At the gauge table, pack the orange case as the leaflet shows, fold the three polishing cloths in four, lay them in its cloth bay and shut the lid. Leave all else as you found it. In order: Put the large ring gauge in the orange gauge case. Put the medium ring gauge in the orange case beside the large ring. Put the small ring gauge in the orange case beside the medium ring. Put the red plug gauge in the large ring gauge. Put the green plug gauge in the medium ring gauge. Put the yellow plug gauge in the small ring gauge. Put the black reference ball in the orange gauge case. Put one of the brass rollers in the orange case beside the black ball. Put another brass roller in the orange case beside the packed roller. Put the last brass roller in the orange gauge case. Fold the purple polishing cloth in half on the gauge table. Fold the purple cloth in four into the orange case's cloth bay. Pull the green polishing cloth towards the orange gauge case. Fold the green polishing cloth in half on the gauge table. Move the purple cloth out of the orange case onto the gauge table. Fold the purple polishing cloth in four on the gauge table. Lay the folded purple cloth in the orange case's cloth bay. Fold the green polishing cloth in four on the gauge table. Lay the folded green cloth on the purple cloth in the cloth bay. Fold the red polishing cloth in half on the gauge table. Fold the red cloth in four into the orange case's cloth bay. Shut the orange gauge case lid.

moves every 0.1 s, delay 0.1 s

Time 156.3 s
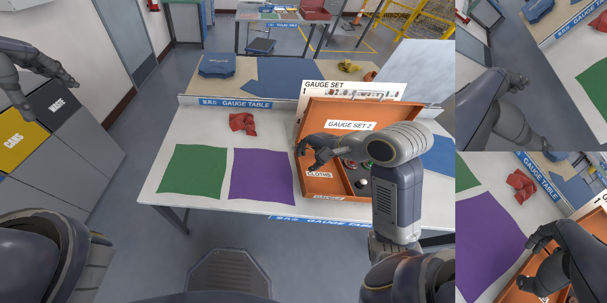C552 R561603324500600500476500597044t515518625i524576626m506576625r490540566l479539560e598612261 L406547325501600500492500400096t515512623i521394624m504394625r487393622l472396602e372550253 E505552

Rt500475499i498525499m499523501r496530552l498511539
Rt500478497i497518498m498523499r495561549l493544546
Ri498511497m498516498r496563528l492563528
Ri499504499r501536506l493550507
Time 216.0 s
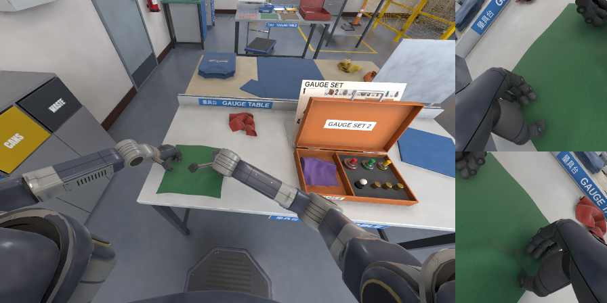C552 R487647343500600500479500598033t515521624i521570625m504569625r488569622l472571609e563615286 L440647348500600499459499409033t515477624i521429625m504430625r487431621l472429609e376570271 E505552

Rt500505500i500495500m500495500r500494500l500495500 Lt499497500i500505500m500505500r500505500l500505500
Ri500495500m500495500r500494500l500495500 Lt499496500i500505500m500505500r500505500l501505500
Rt500505500i500494500m500495500r500494500l500495500 Lt500496500i500506500m500505500r500505500l501506500
Rt500505500i500494500m500495500r500494500l500495500 Lt500496500i500506500m500505500r500505500l500505500
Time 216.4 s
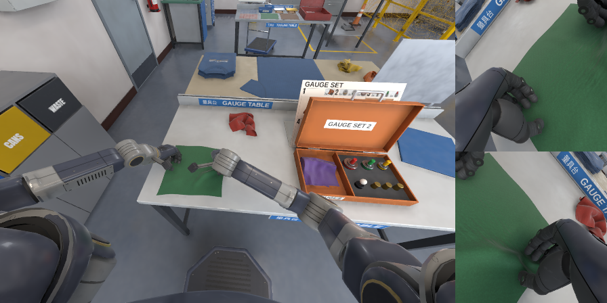C552 R487647343500600500479500598024t515525624i521566626m504563625r488562622l472565609e563615286 L440647348500600499459499409024t515474624i521433626m504436625r487437621l472435609e376570271 E505552

Rt500505500i500494500m500495500r500494500l500495500 Lt500496500i500506500m500505500r500505500l500505500
Rt500506500i500493500m500495500r500494499l500495500 Lt500496500i500507499m500505500r500505500l500505500
Rt500506500i500493499m500495500r500494499l500495500 Lt500496500i499507499m500505500r500505500l500505500
Rt500506500i499492499m500495500r500494500l500495500 Lt500496500i499507499m500505500r500505500l500505500
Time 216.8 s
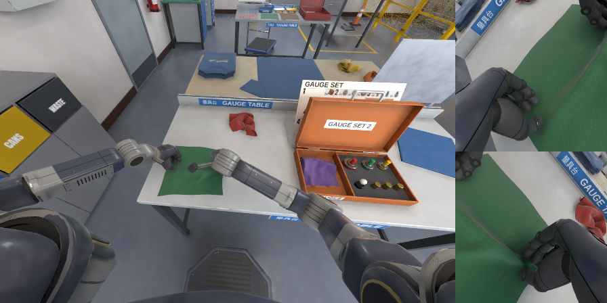C552 R487646343500600501479499598014t515530625i522561626m504557625r488555622l472559609e563615286 L440647348501600499459499409014t515469624i522438626m504442625r487443622l472442609e376570271 E505552

R502503498t500506500i499492499m500495500r500495500l500494500 Lt500496500m500505500r500505500l500505500
Rt500506500m500495500r500496500l501494500 Lt500496500i500505500m500505500r500505500l500506500
Rt500506499i500494499m500494499l501495500 Lt500495500i500505500m500505500r500505500
R502504499t500503499i500494498m500494499 Lt500495500i500505500m500505500
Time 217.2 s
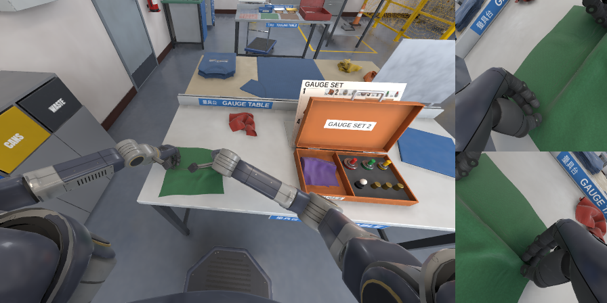C552 R487646343500600501479499598003t515535625i521553626m504553626r488548622l472552609e563615286 L440647348501600499459499409004t515465624i521444626m504449625r487449622l472448609e376570271 E505552

Rt501509497i500495498m500497498 L498504499t500495500i500506499
Rt502521493i499491496m500494497 Lt500495500i500507499
Rt503531488i498486494m501492495 Lt500495500i500502499
Rt504533486i498485493m501491495 L497503498t500494500
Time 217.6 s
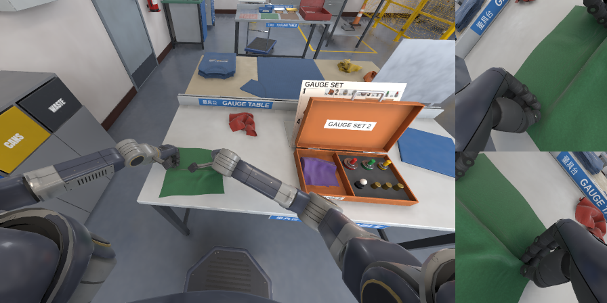C552 R487646343500600501479499598001t515535625i521551625m504551626r488547622l473549609e563615286 L440647348501600499459499409000t515460625i522448626m504453625r487453622l472451609e377570272 E505552

Lt500494500
L498504499t500493498i499503499m500502499
R502503499 Lt501484493i498510497m500505498
L498504499t502473488i498517494m501508496
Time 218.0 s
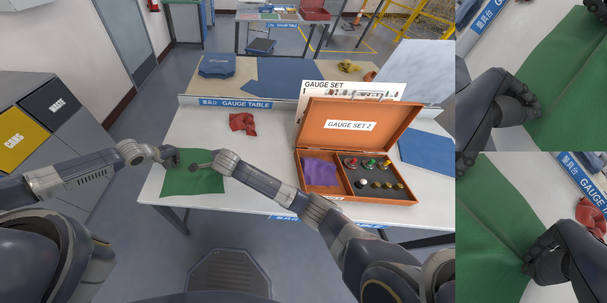C552 R487646343500600501479499598000t515537625i519552626m504552626r488547622l473549609e563615287 L440647348500600499459499409000t516457626i522447626m504452626r487453622l472451609e376570272 E505552

R502504499 Lt503469485i498518492m501509495
L498503499i498518492
Lt503472487
Lt504474487
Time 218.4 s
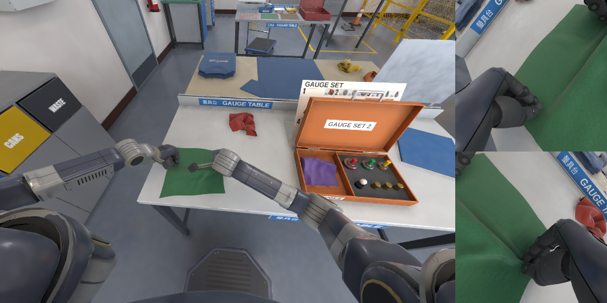C552 R487646343500600501479499598000t515537625i520552626m504552626r488547622l473549609e564615286 L440647348500600499459499409000t514452624i523449626m503455625r487453622l472451609e377570272 E505552

hold
hold
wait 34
L497499500
L497496499
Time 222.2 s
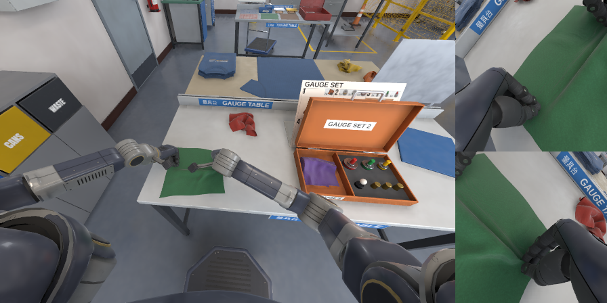C552 R487646343500600501479499598000t515537625i520552626m504552626r488547622l473549609e564615286 L440647348500600498459499409000t513452624i521448626m503455625r487453622l472451609e376570272 E505552

L499493499
L501492499
hold
L501498500t502504501i500503499m501497501r500498500l500499500
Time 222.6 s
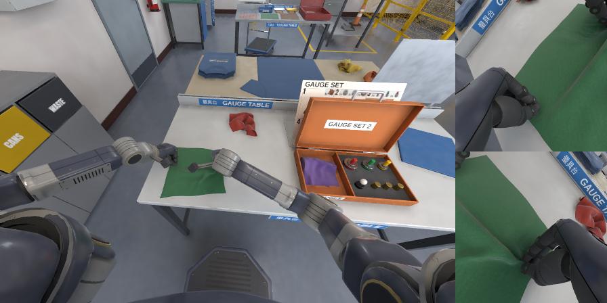C552 R488646343500600500479500598000t515537625i519552626m504552626r488547622l473549609e564615286 L439644347500600498460498409000t513452624i521448626m503455625r487453622l472451609e376568271 E505552

Lt501506500i501501500m501495501r500496500l500496500
hold
hold
L501498498i500501500m499496501
